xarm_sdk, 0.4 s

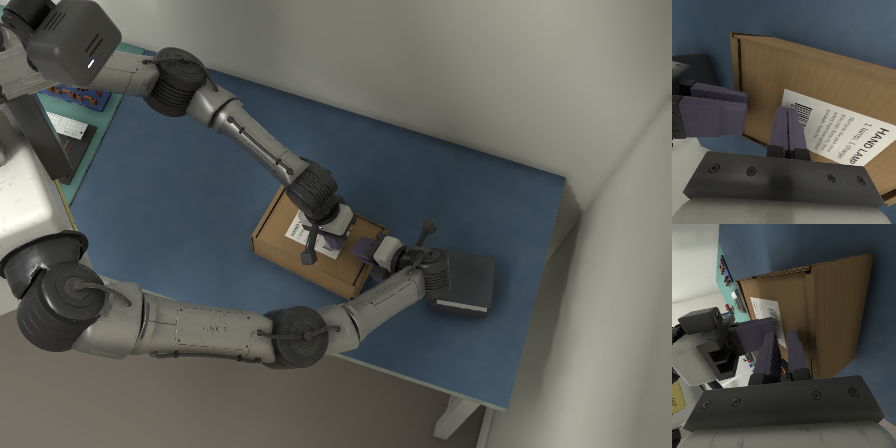R 565 -205 117, -40 71 -58, 36 -46 -81, 12. L 529 -160 107, 20 -31 -93, -58 73 -37, 0. Base. Camera 188 -722 1780, 19 33 -92, 90 -43 4
right.set_servo_cartesian([564.5, -205.0, 116.6, -125.3, -4.0, 32.2])
right.set_gripper_position(111)
left.set_servo_cartesian([529.0, -159.9, 107.5, -158.4, -2.2, -142.3])
left.set_gripper_position(0)
base.move(0.0, 0.0, 0.0)

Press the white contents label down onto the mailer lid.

right.set_servo_cartesian([572.1, -220.3, 168.9, -125.4, -4.0, 32.2])
right.set_gripper_position(520)
left.set_servo_cartesian([501.5, -128.5, 164.4, -157.9, -2.1, -142.3])
left.set_gripper_position(363)
base.move(-0.1, 0.0, 0.0)
